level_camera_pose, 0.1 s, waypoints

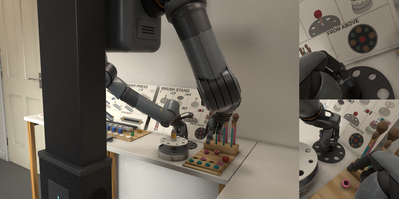R 258 341 1042, -28 96 2, 22 4 98, 70, tips 17 -13 121, 29 103 124, 6 43 74, -13 40 66. L 183 429 1245, 16 99 -6, -30 -1 -96, 9, tips 16 -28 123, 25 -64 124, 6 -44 70, -13 -41 63. Base. Camera 1250, 0 17 99, 100 -1 0
R565585511472596502522504598070t500500500i500500500m500500500r500500500 L546607561516599494470499404009t500500500i500500500m500500500r500500500 B500500500

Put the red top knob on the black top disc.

Rt500501500i500502499 L546607561516598494470499404000t502492498i499509498m500500499r500500499
